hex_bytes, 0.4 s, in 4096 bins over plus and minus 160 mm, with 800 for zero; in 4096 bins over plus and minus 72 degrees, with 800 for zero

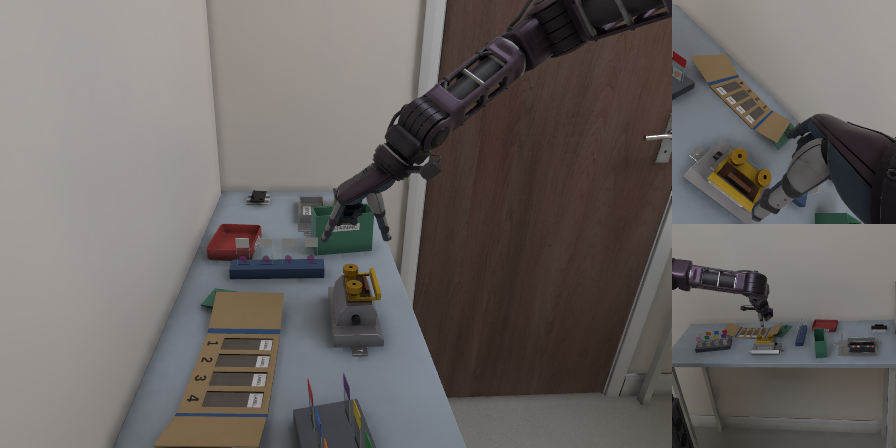R 40 321 671, 0 100 0, -99 0 -10, 61, tips 13 -11 103, 13 89 104, 5 37 63, -8 34 56, -18 33 50. Base. Camera 476, 1 41 91, 100 -3 0

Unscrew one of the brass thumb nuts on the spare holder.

7627AE7D98038038153F1800800800800800800800800800800800800800800800800800800
